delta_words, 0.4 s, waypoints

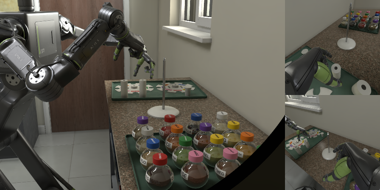R -55 193 1144, -23 82 52, 92 0 39, 59, tips 15 -4 125, 15 97 125, 6 44 74, -10 40 66, -21 39 59. L 5 364 1563, -25 87 -43, -86 0 51, 59, tips 15 4 125, 15 -97 125, 6 -44 75, -10 -40 66, -21 -39 59. Base. Camera 489, 0 29 96, 100 0 0

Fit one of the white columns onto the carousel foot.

R right 0 open 1t500500500i500500500m500500500r500500500l501500499 L left 1 down 12 near 4 close 9t500493500i500509500m500500500r500500500l501500499 B500500500
